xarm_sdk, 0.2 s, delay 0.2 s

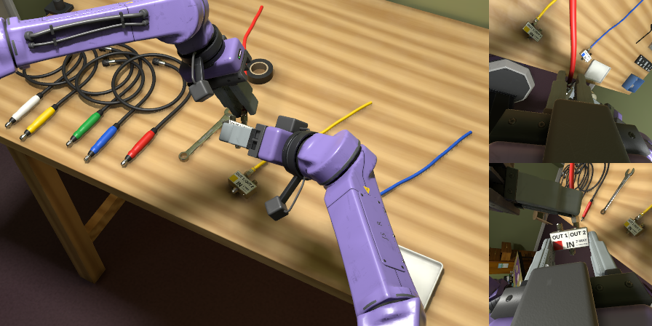R 574 46 1054, 4 91 -41, 61 -35 -71, 54. L 621 81 1065, 22 -31 -93, 44 -82 37, 17. Camera 91 -438 1865, 43 44 -79, 63 -77 -8
right.set_servo_cartesian([574.3, 46.0, 1053.6, -120.1, -34.8, 15.5])
right.set_gripper_position(488)
left.set_servo_cartesian([621.0, 81.4, 1065.0, 158.0, -2.6, 29.2])
left.set_gripper_position(150)

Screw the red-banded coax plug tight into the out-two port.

right.set_servo_cartesian([574.7, 46.5, 1053.4, -120.1, -34.8, 15.5])
right.set_gripper_position(399)
left.set_servo_cartesian([615.2, 75.8, 1060.2, 174.3, -1.6, 34.9])
